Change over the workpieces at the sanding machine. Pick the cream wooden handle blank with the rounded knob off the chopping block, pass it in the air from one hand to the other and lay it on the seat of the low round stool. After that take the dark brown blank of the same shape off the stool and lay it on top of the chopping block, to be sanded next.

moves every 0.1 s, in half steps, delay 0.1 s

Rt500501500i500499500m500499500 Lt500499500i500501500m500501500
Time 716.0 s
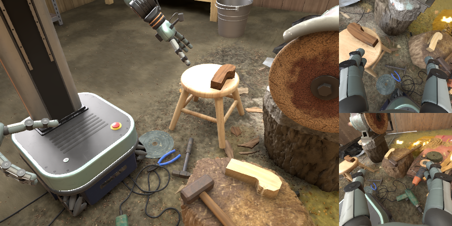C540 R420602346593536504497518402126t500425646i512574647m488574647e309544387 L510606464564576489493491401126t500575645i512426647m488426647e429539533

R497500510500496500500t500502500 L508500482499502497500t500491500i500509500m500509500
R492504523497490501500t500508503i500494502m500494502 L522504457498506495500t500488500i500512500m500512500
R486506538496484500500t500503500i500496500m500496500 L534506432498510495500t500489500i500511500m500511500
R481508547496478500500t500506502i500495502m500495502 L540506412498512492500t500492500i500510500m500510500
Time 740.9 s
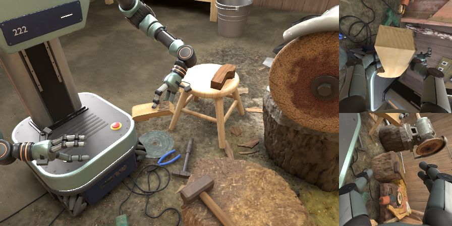C540 R420648386597519517523406476102t500440645i512559647m488559647e315589418 L481647438447558438468419451045t500531645i512469646m488469646e459588528

L526486547516528484500
L526484547514528483500
L526486547515530481500
L528486548515530481500
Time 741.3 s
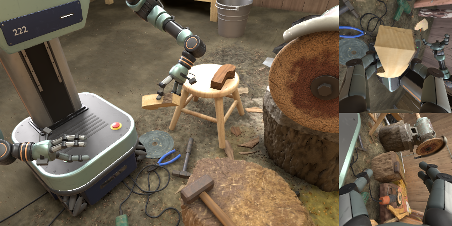C540 R420648386597519517523406476102t500440645i512559647m488559647e315589418 L487644449444572458448430451045t500531645i512469646m488469646e469581531

L528484548517528482500
L528484548517528482500
L526486549517530482500
L526486549516530484500
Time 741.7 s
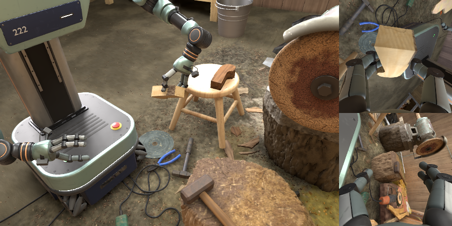C540 R420648386597519517523406476102t500440645i512559647m488559647e315589418 L493642460448583479429444456045t500531645i512469646m488469646e475574533

L528486548516530484500
L528488548517530482500
L527490550517530482500
L529490551517530482500
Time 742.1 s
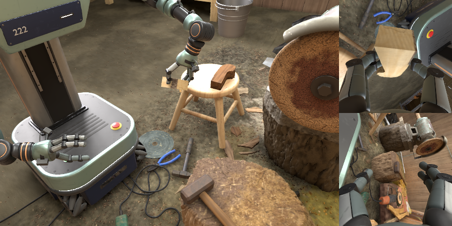C540 R420648386597519517523406476102t500440645i512559647m488559647e315589418 L499640471457590500414459468045t500531645i512469646m488469646e479569534

L530492549517530482500
L530494549517530482500
L530496549516530484500
L532500550516530484500
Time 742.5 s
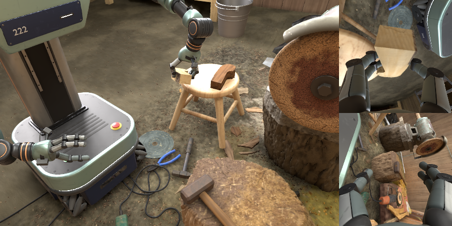C540 R420648386597519517523406476102t500440645i512559647m488559647e315589418 L506639482471594519405474484045t500531645i512469646m488469646e482564536

L534504549516530484500
L533506548516530484500
L534508549519530483500
L534510549518530485500
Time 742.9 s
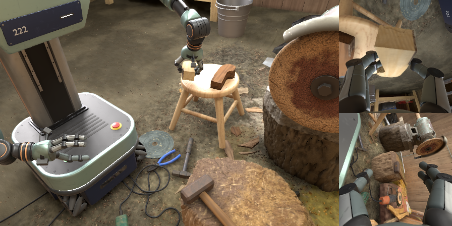C540 R420648386597519517523406476102t500440645i512559647m488559647e315589418 L513641494488593535401486504045t500531645i512469646m488469646e483560537

L534510549516530484500
L533512551516532484500
L534514549518532485500
L534516549517530486500
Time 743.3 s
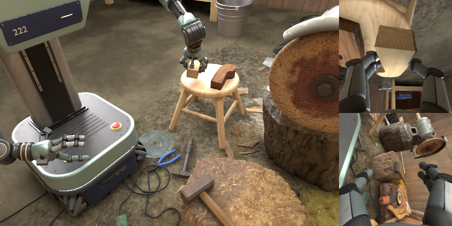C540 R420648386597519517523406476102t500440645i512559647m488559647e315589418 L521644505508588547403495525045t500531645i512469646m488469646e481558539

L534518546515530485500
L528516541511526488500
L521514532509520491500
L511506518507512495500
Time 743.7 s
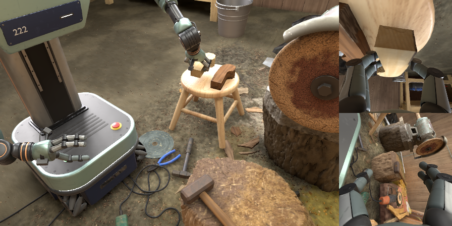C540 R420648386597519517523406476102t500440645i512559647m488559647e315589418 L528648514525582552410500544045t500531645i512469646m488469646e478559541

L502500505
hold
hold
hold
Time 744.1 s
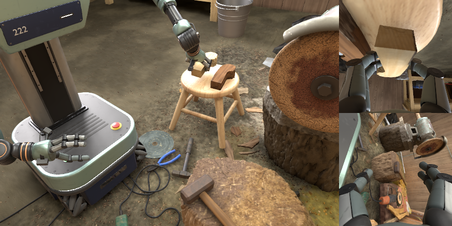C540 R420648386597519517523406476102t500440645i512559647m488559647e315589418 L529648516528580553412500547045t500531645i512469646m488469646e476559542

hold
hold
L498494499
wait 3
L501512498498500499500
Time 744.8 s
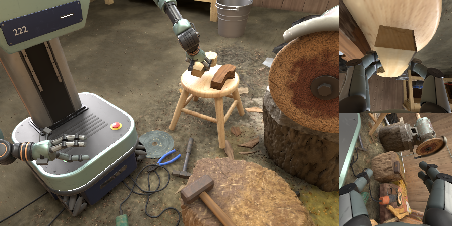C540 R420648386597519517523406476102t500440645i512559647m488559647e315589418 L529648516528580553412500547045t500531645i512469646m488469646e477559542

L502528497497502501500
L501532498497502501500
L499526497497502501500
L499520497
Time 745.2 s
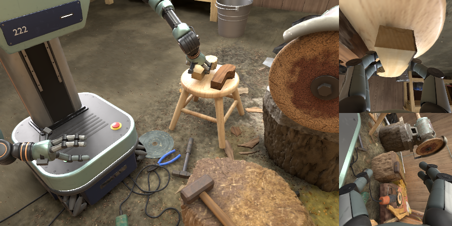C540 R420648386597519517523406476102t500440645i512559647m488559647e315589418 L529653516528581551412500548045t500531645i512469646m488469646e472566541

L499514497498500499500
L501508498498500499500
hold
hold
